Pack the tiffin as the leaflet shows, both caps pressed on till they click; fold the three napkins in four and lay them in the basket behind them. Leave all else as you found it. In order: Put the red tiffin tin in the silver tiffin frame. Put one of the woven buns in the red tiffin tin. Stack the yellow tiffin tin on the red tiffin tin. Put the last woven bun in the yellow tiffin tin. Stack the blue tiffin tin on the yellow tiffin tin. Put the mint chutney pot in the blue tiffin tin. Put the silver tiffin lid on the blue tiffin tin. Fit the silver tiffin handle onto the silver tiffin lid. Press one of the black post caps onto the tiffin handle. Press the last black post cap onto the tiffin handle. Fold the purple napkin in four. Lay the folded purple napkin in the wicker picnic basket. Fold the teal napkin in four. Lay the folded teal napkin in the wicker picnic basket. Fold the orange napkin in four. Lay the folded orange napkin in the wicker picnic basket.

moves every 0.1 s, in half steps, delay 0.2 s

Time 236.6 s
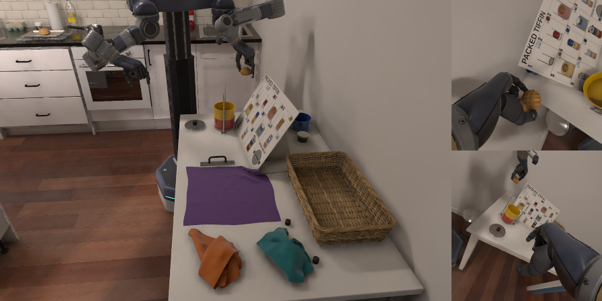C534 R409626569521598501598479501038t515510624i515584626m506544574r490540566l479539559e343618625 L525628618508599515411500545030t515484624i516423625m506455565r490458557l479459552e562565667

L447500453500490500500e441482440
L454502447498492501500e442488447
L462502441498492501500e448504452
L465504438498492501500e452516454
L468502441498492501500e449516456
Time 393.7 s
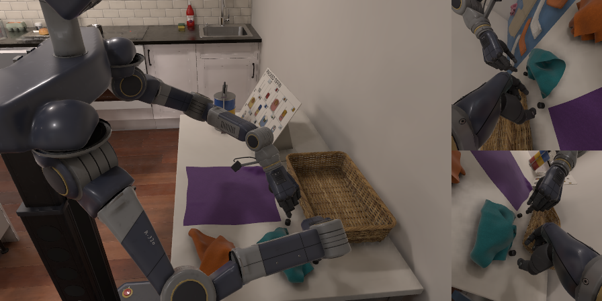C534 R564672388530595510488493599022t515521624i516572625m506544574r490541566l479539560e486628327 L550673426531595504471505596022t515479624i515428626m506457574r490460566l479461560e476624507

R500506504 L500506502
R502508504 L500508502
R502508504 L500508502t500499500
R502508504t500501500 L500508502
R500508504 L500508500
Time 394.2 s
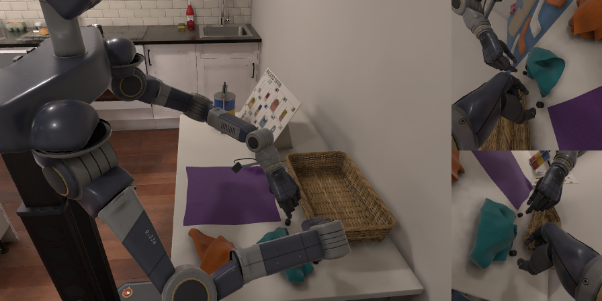C534 R565674389529595510488493599022t515521624i516572625m506544574r490541566l479539560e486628328 L550675427531595504471505596022t515479624i515428626m506457574r490460566l479461560e476624507

R500508504 L500510500
R502508504 L500510502
R502510504 L498508502
R502510502 L498508502
R502508504 L500510502
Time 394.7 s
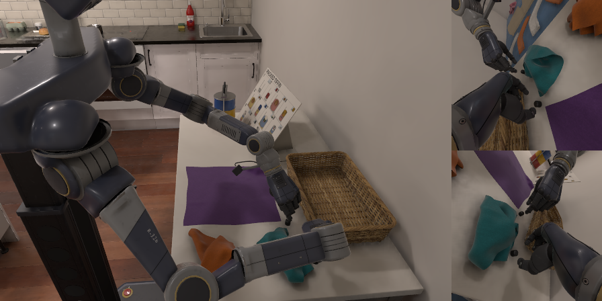C534 R566677390529595510488493599021t515522624i516572625m506544574r490541566l479539560e487629330 L551678427531595504471505596021t516478624i515428626m506457574r490460566l479461560e476626506

R502508504 L500510502
R500508504t500502500i500497500 L500508500i500501500
R500508502t500507499i500493499m500500498r500500498l500501498 L500508500
R500510502t500502500i500498500m500500499r500500501l501500500 L500508500
R500510502t499498500i499502500m500500501r500500501 L500508502
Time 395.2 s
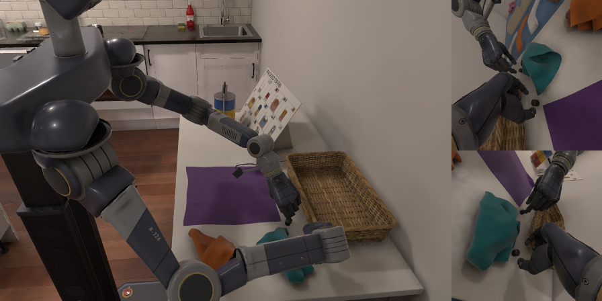C534 R567679391529595510488493599020t515522624i516572625m506544574r490541566l479539560e487629332 L551680427531595504471505596021t516478624i515428626m506457574r490460566l479461560e475627506

R500510502m500500501l500500501 L502508502t499499500i500501500
R498508502i500501500 L502508502
R498510502 L500508500
R498510500 L500508500
R498510500t501501500 L500510502i500501500
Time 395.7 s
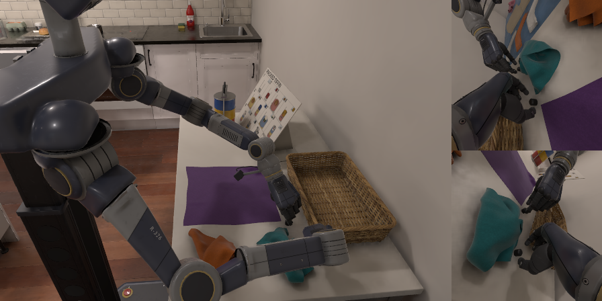C534 R567682391529595510488493599020t515523624i515571625m506544574r490540566l479539560e488630333 L552683428531595504471505596020t515477624i515429626m506457574r490460566l479461560e475628505

R498508500t501505499i500495499m500500499r500500499l501500499 L502508502
R498508502t500501500i499500500m499500500r500499500l501500500 L502508500
R498510500t500504500i500496500m500500499r500500499l500500499 L502508500
R498508500t500498501i500502501m500500501r500500501l500500501 L500506500
R498504500 L498504500
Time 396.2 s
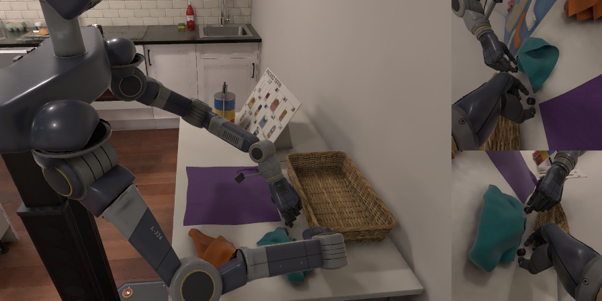C534 R568686392530595510488493599016t515525624i515568625m506544574r490540566l479539559e488631334 L553686428531595504471505596019t515477624i515429626m506457574r490460566l479461560e475628504

L498502500
R496500502
Lt501500500
R498500500t500499500
Rt500503500i499495500 Lt501497500i500505499
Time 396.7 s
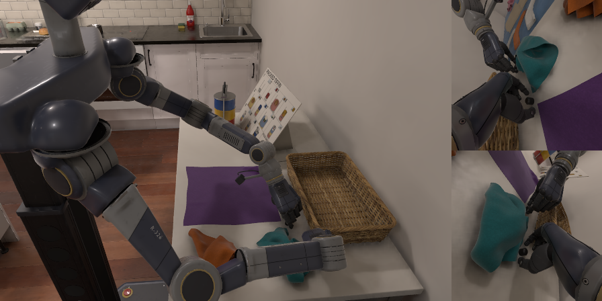C534 R568687392530595510488493599018t515524624i515570626m506544574r490540566l479539560e488631335 L553687428531595504471505596019t514477624i515429626m506457574r490460566l479461560e475629503

Rt500505500i499494500 Lt501496500i500506499
Ri500493499 Li500506500
Rt501505500i501492500 Lt501495500
Rt501505500 L498500500i500504500
Ri501495500 Lt500495500i500506500
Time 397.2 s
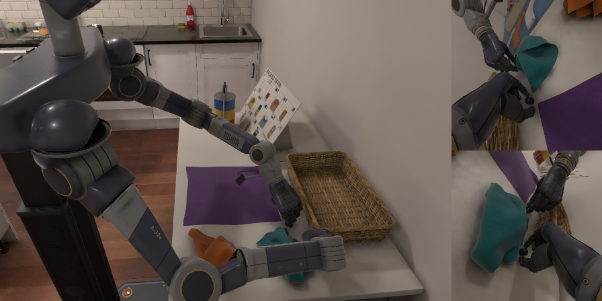C534 R568687391530595510488493599011t514528624i515563625m506544574r490540566l479539560e488631335 L553687428531595504471505596014t515475624i515435625m506457574r490460566l479461560e475629503

Rt500501500 Lt500495500
Rt501507498i501491497m500500499r500500499l500500499 Lt501495500i501505500
Rt502515495i503484494m500500497r500500497l500500497 Lt501499500i500502500
Rt502521493i503479492l501500497 Lt501492498i501508497m500500499r500500499l500500499
Rt502518494i503483493m500500497r500500497 Lt502485495i502515494m500500497r500500497l500500497
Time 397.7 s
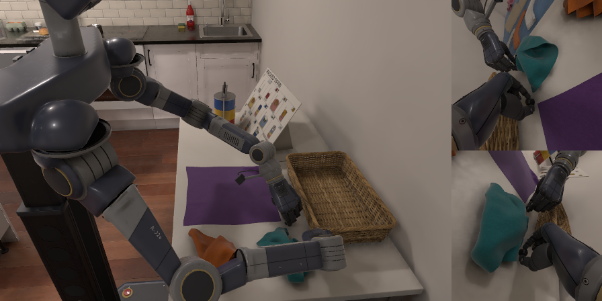C534 R568687391530595510488493599006t515530625i516558626m506544574r490540566l479539560e488631335 L553687428531595504471505596007t514470625i516440626m506457574r490460566l479461560e475629503

Rt501511497i502489496m500500497r500500497l501501497 Lt503479493i504520492
Rt501508498i501491497m500500497 Lt503482494i503516494m500500497r500500497l501500497
Ri501491497m500500497r500500497l500500498 Lt502489497i501510497m500500497r500500497l501499498
Rm500500497r500500497l500500498 Lt502492498i500508497m500500497r500500497l501499498
Rm500500497l500500498 Li500508497m500500497r500500497l500500498
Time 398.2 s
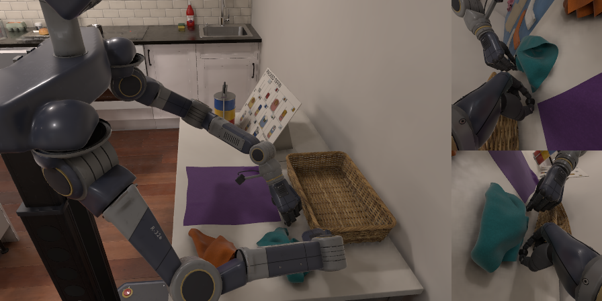C534 R568687392530595510488493599006t515530624i516558626m506544569r490540561l479540555e488631335 L553687428531595504471505596005t514469624i517442625m506457571r490460563l479461556e475629503

Rm500500497r500501497l500501498 Lm500500497r500500497l500500498
Lm500500497l500500498
Rm500500497l500501498 Lm500500497r500499497l500499498
Rt502509498r499501499
Lm500499498l500499498
Lm500499498r499499499
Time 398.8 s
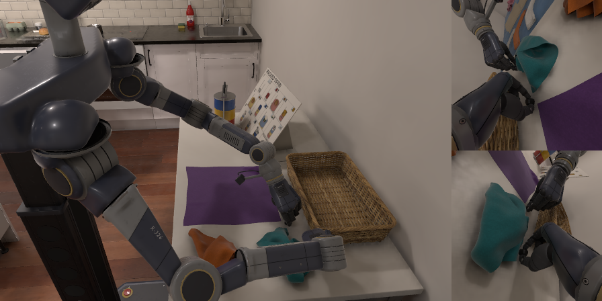C534 R568687392530595510488493599006t515530624i516558626m507544564r491541557l479541552e487631335 L553687428531595504471505596006t514469624i516441625m507456565r490459558l479459552e475629503

Rm500501499r500501499l500501500
L498500502
Lr500498499
hold
L498500502
hold
Lt502491498i502510497
R498496500 L498496502t502488497i502513496e506490501
R498484500e504480500 L498484500t502486496i502515495e506478501
R498466502e504464498 L498466500500500500500t502492498i501509497l500499500e504466498
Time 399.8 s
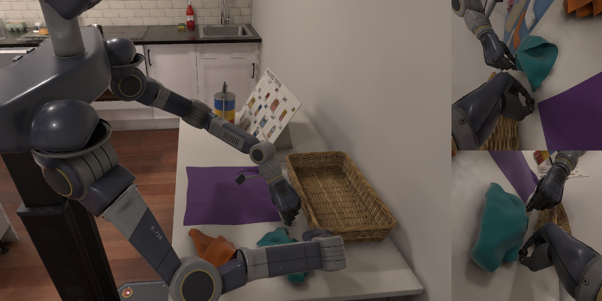C534 R568687391530595510488493599007t515530624i516558626m507545562r490542556l478542551e488631335 L553687428531595504471505596006t514469624i516441625m507455563r490457556l478459551e475629503

R498452502500500498500e502458498 L496452500e504458498
R496446500e502456500 L496446500e504456500
R496452500e502456502 L496452500i501508497e502458498
R498460500e504456504 L498462500e502460496
R498474500e503462508 L498476500e501466492
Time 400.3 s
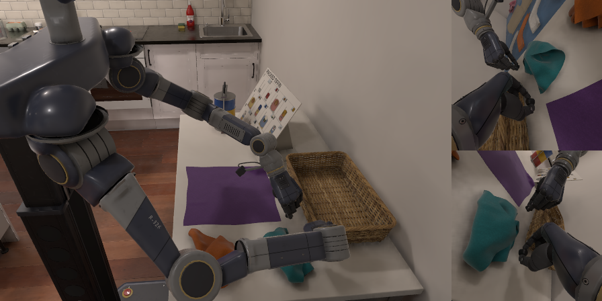C534 R568678392530595510488493599007t515530624i516558626m507545562r490542556l478542551e487623334 L553678428531595504471505596006t516470624i516442625m507455563r490457556l478458551e476620504

L498490500
hold
hold
hold
hold
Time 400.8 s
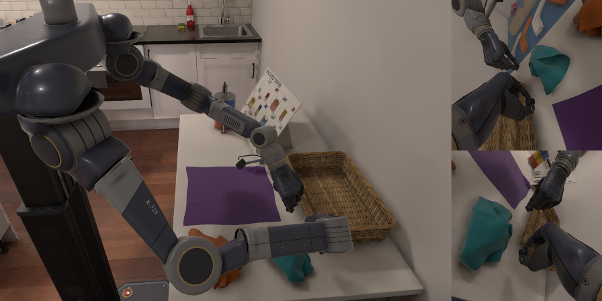C534 R568672391530595510488493599007t515530624i516558626m507545562r490542556l478542551e487616334 L553672428531595504471505596006t516470624i516442625m507455563r490457556l478458551e475613503

R494490501500504500500 L494492501500498500500t500491498
R490482503500508500500 L492484503500496500500
R484468505500512500500 L485472507500494500500
R477454506500518500500 L481462510500490500500
R471442505500524500500 L477454514500488500500
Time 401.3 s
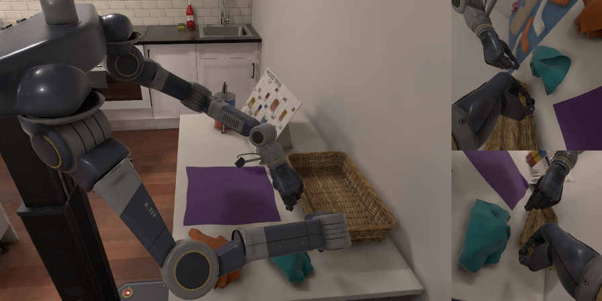C534 R567670392530595509492493599007t515530624i516558626m507545562r490542556l478542551e486616333 L552670429531595505469505595006t515470624i516442625m507455563r490457556l478458551e475613504

R467438509500526500500 L474448516500488500500
R465440515500528500500t500511497r500501500e480502476 L472446518500486500500t501490497i502509497
R464446519500528500500t500513496i502488496 L474448520500486500500
R466456521500528502500t501515495i503486495 L476452526500484500500e486490523
R466464525500528502500t502516495i503484494 L475454532502484500500t500489496i501511496
